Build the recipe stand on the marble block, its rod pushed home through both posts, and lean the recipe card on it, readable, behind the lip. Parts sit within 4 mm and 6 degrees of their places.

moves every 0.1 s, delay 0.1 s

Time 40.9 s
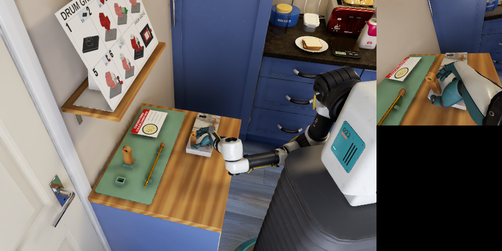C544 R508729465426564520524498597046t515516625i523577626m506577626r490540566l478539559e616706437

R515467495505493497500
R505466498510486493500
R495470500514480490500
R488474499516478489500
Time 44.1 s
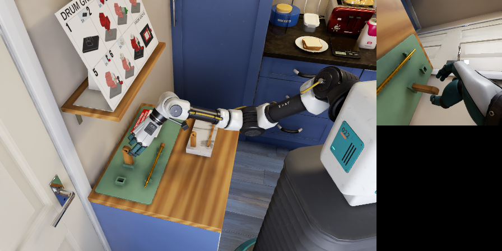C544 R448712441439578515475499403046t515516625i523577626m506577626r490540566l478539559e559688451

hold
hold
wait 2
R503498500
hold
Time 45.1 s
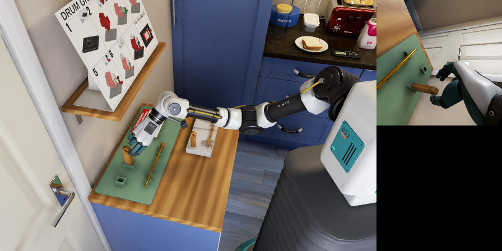C544 R448712441438577514477500403046t515516625i523577626m506577626r490540566l478539559e559687452

R491511500t500505500i500495500m500494500
R487515501500501500500t500505500i500495500m500494500
R486517502t500504500i500495500m500494500
R487516503t500504500i500495500m500494500
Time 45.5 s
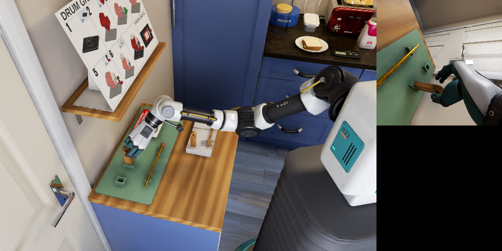C544 R443718442439578515477500403033t515522625i523570626m506569626r490540566l478539559e555686449

R490512502t500505500i500495500m500494500
R495506501t500505500i500495500m500494500
R499501500t500505500i500494500m500494500
R501499499t500505500i500494500m500494500
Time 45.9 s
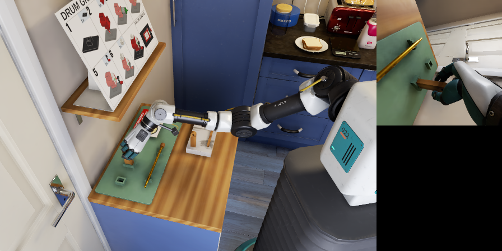C544 R439723443439578515477500403020t515528625i523564626m506562626r490540566l478539559e551683446

Rt500505500i500494500m500495500
Rt500505500i500494500
Rt500502499i500499499m500498499
Rt500508497i500497498m500495497r500500499l501500499
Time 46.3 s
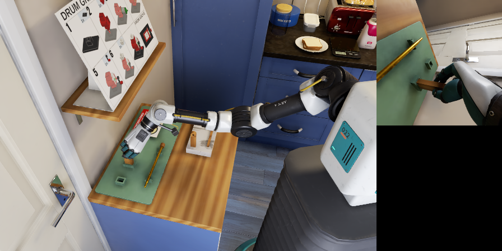C544 R439723443438577515477500403012t515531625i524558626m506557626r490540566l478539559e550683446

Rt501515495i499494497m500492496r500500497l501501498
Rt502519493i499492497m499491495l501501497
Rt501518494r500500497
Rr500500497l500500498
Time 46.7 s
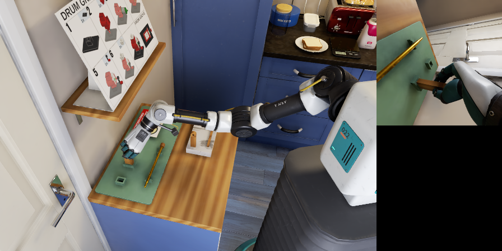C544 R439723443439577515477500403009t516533624i524558625m506556625r490540563l479540557e550683446

Rm500491496l500500498
Rr500500497l500500498
R501495499
R501490499r500500497l500501498
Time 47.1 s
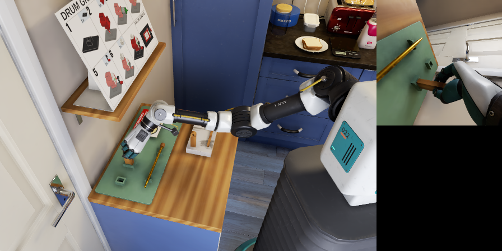C544 R439723443439577515477500403009t515533624i524558625m507557625r491540560l479540554e550683446

R503482503500499501500
R507475510499498501500
R513475522497496502500r499501499l500501498
R520482534495492503500
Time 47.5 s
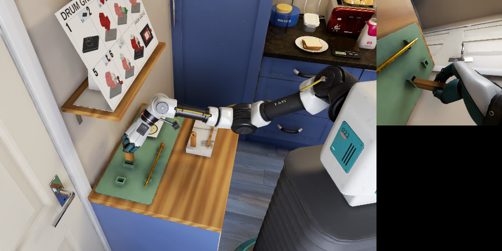C544 R441715446437577513479499402009t515533624i524558625m507557625r491540558l479541553e551682449

R524489540495491503500
R524492537495492503500r500501499
R519492528496494503500
R513493518497496502500
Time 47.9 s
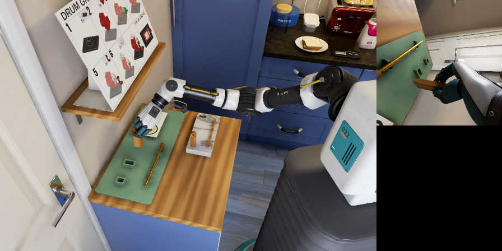C544 R450711462433574500491491401009t515533624i524557625m507557625r490541557l478542551e558677466

R508496508498498501500t502517494r500502499
hold
hold
hold
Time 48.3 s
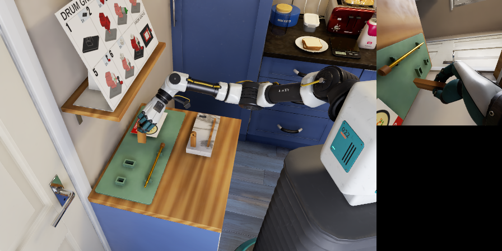C544 R452710465432573496493488401009t516533624i524558625m507557625r490543556l478542551e561674472

B498501495
B494502482
B488505465
B482507450
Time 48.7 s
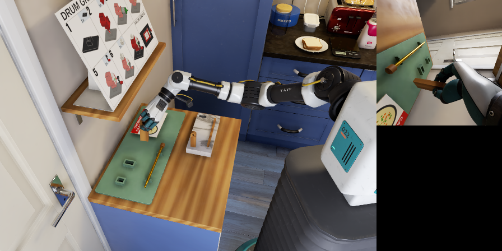C544 R456711471432574498490488401009t516533624i524558625m507557625r490543556l478542551e564674473

B479508441
B478508439
B480508445
B485506457
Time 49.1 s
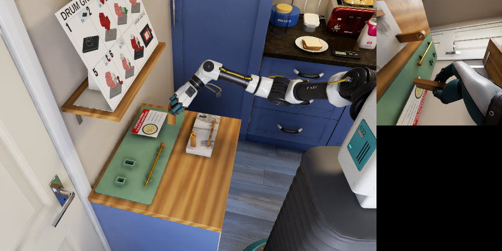C544 R486710495433573510473488405009t516533624i524558625m507557625r490543556l478542551e591674478

B491504474
hold
hold
hold
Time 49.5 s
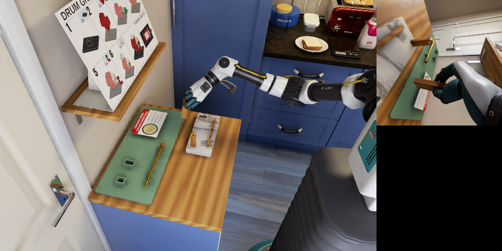C544 R497710502433573515467488407009t516533624i524558625m507557625r490543556l478542551e603674478

hold
hold
hold
R506497501500499501500
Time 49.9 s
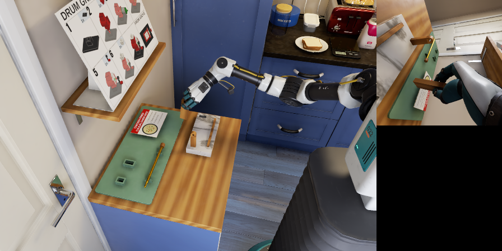C544 R497710502434573515467488406009t516533624i524558625m507557625r490543556l478542551e603674479

R510499505
R519500510499498502500
R528501515498496504500
R537500519497495505500
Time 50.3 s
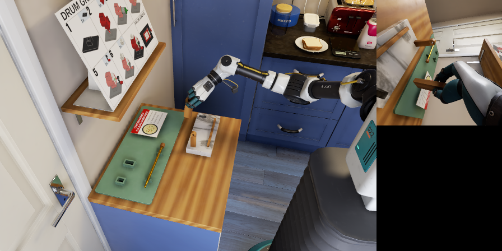C544 R502711506431572512469487406009t516533624i524558625m507557625r490543556l478542551e607673482

R541500520497495505500
R538502517497496505500
R531506512498497504500
R518508506499498502500
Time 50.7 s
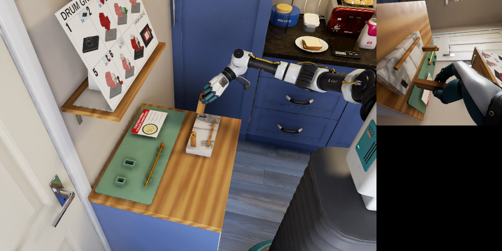C544 R517712513426567505476481405009t516533624i524558625m507557625r490543556l478542551e619666489

R507508501
R501505498
hold
hold
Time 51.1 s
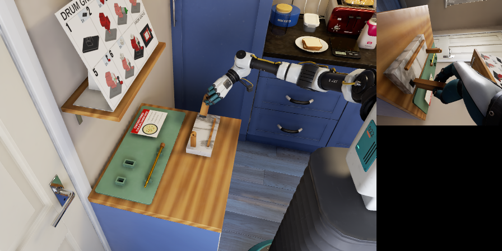C544 R521716515425566503478480405009t516533624i524558625m507557625r490543556l478542551e620666490

hold
Rm499490495
hold
R500497498
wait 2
R500498498
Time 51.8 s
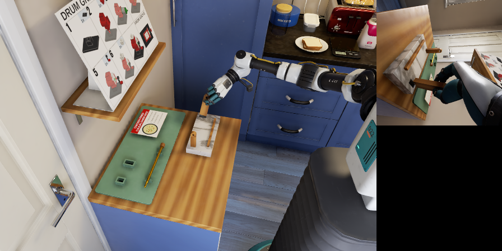C544 R521716515425566503478480405009t516533624i524558625m507556625r490543556l478542551e620666490

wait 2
R500498499500499500500
R500500498501498500500
R499501498502497500500
R498501498503497501500
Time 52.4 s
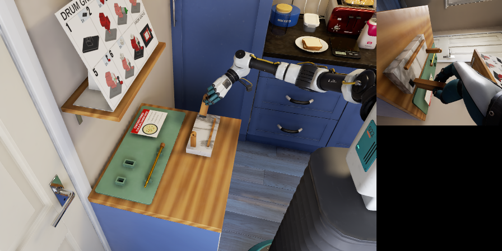C544 R521716515425566502479480404009t516533624i524558625m507556625r490543556l478542551e618666489

R499501498502498501500
R500501498501499500500
R501501499
R501502499
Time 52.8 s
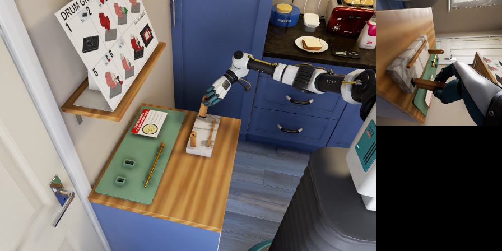C544 R520717515424565502483482403009t516533624i524558625m507556625r490543556l478542551e616667488

R502501499
R503500499
R504499500
R503498500
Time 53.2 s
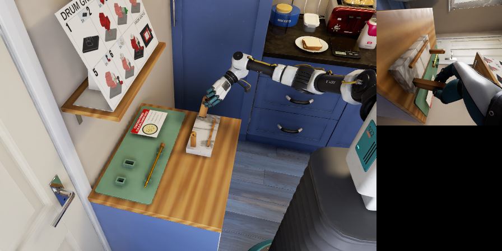C544 R520719515424566502483482403009t516533624i524558625m507556625r490543556l478542551e615667488

R501497499501500498500
R498497496504500496500
R497498494506500494500
R497499494506500494500
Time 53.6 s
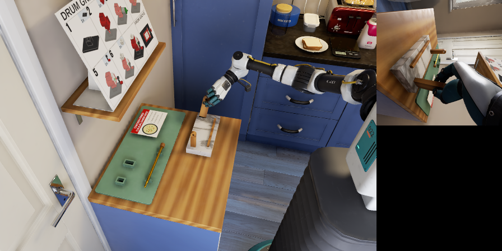C544 R520719516426568503482485403009t516533624i524558625m507556625r490543556l478542551e616667488

R496499494505500494500
R495499494505500494500
R496499494505500495500
R496500494505500495500
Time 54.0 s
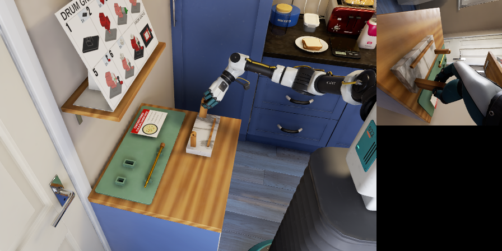C544 R519719514433574509482495402009t516533624i524558625m507556625r490543556l478542551e615669487

R497500495504500495500
R497501496503500497500
R499503497
R500503497
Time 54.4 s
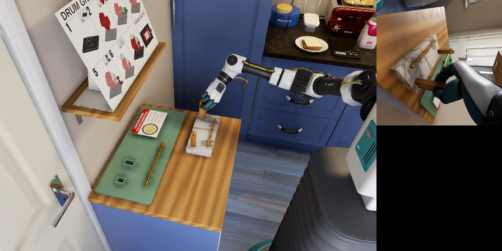C544 R517721512438577513482502402009t516533624i524558625m507556625r490543556l478542551e613671485

R500503498
R501504498
R501504499
R501503499
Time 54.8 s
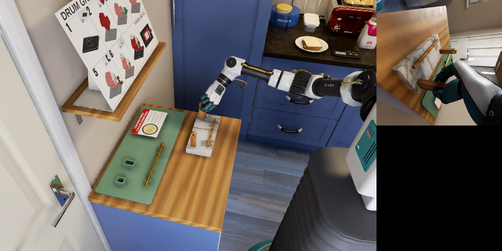C544 R517723512438577513482502402009t516533624i524558625m507556625r490543556l478542551e613672484

hold
R501499498
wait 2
Rt501511497i499496499m499494497
Rt500502500i500499500m500499500
Rt500498500i500502500m500502500
Rt500496500i500504500m500504500
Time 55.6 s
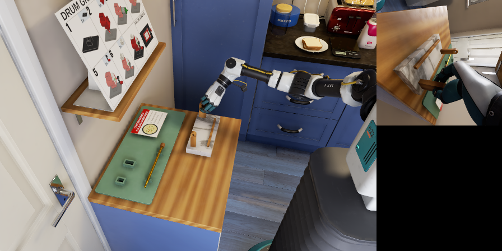C544 R517724512438577514482502402011t515532624i524558625m507557625r490543556l478542551e612672484

Rt500493500i500509500m500511500r500499501l500499501
Rt500487500i500513500m500516500r500499502l501498503
Rt500492500m500512500r500498506l500498505
Rr500499504
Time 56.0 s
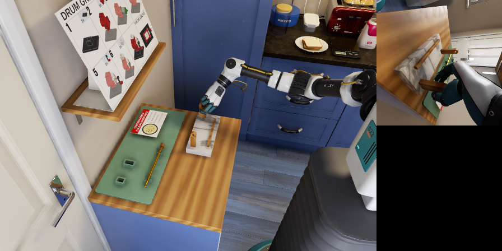C544 R517724512438577513482502402032t515522624i524569625m507570625r490542557l479540553e612672484

Rr500497504
Rr500498503l501500502
Rr500499503l501500502
Rr500500502
R502496499r500500502l500500502
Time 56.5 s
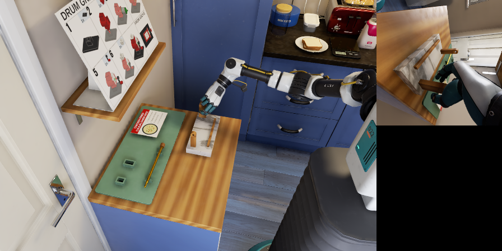C544 R517724512438577513482502402037t515521624i524572625m507573625r490539563l479539557e612672484

R504491498r500500502
R508483497r500501501l500500502
R513473495500501500500r500501501
R510466491498503499500
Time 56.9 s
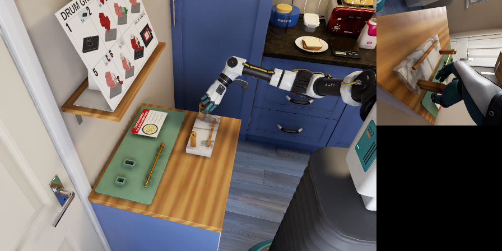C544 R518721512438577514481502402037t515521624i524572625m507573625r490539565l479539559e616671486

R495467486495508499500
R480472482492513499500
R472478480491515499500
R471485479491516499500
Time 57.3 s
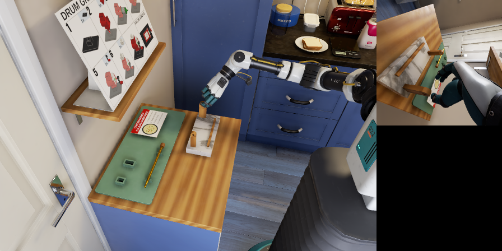C544 R517708507441579516470496405037t515521624i524572625m507573625r490540566l479539560e622666490

R473492478491516499500
R476498477491516499500
R477503475491516500500
R478508474491516500500
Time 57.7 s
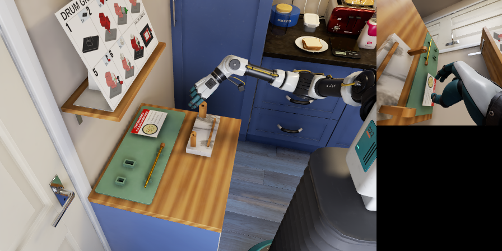C544 R505705498447583518448485416037t515521624i524572625m507573625r490540566l479539560e616674484

R479511474492516500500
R479512473492515500500
R479512472492516500500
R480511472492516500500
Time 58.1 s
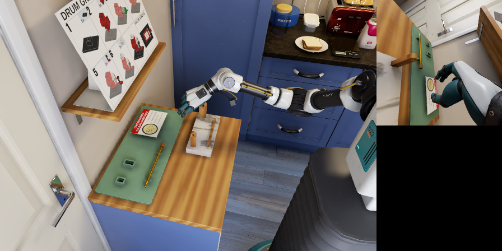C544 R496710487451585519430475433037t515521624i524572625m507573625r490540566l479539560e610685471

R481510473491516501500
R481508474491516501500
R481507474491516501500
R482506475492515501500
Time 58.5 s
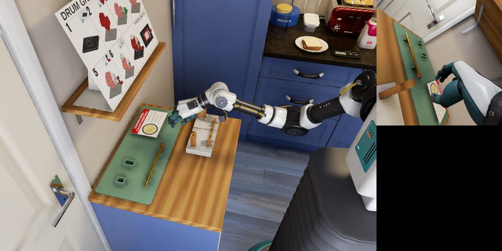C544 R487715476456588518417467455037t515521624i524572625m507573625r490540566l479539560e602694455

R482505476492515501500
R484505478491515500500
R485507477490516500500
R486507477491516500500
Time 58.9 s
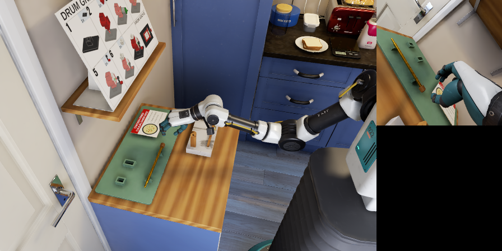C544 R479719465459590515409462480037t515521624i524572625m507573625r490540566l479539560e595697440

R488508475491515500500
R489507474492515500500
R491508472492514500500
R493506474493512501500
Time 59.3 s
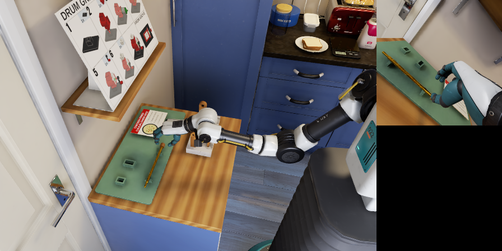C544 R474723455463592512408462507037t515521624i524572625m507573625r490540566l479539560e590697426

R495503481495508501500
R498501488497505501500
R500500495
hold
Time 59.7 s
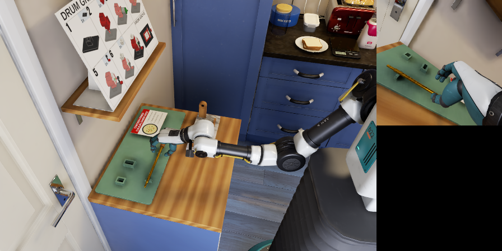C544 R471725446463593509410462522037t515521624i524572625m507573625r490540566l479539560e588696418

hold
hold
hold
R499501499t500503500i500498500m500496500
R498504500t500505500i500496500m500495500
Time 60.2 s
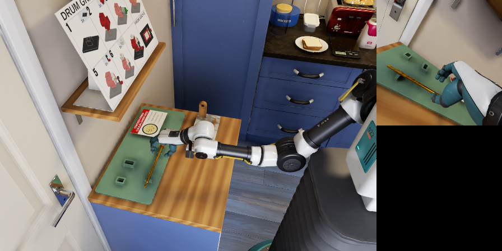C544 R471726446463593509410462523037t515521624i524572625m507573625r490540566l479539560e588696418

R496510501m500495500
R494516501501500499500t500504500i500496500m500495500
R493519501t500503500i500496500m500495500
R493518501t500503500m500495500
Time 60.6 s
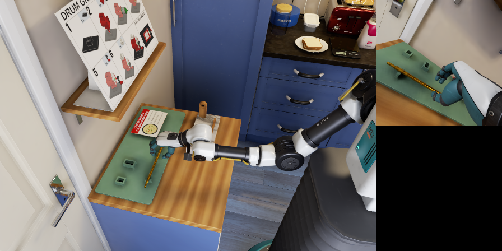C544 R469731447464593509410463522028t515525624i524568625m507567625r490540566l479539560e586695419

R495513500t499504500i500496500m500495500
R497506499i500496500m500495500
R500501499t500504500m500495500
Rt500504500i500496500m500495500
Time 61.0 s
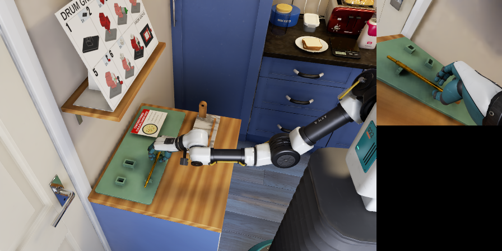C544 R466737448464593510410463522018t515529624i524564625m507561625r490540566l479539560e583692420

Rt500504500i500496500
Rt500504500
Rt500504500i500496500
Rt500501500i499500500
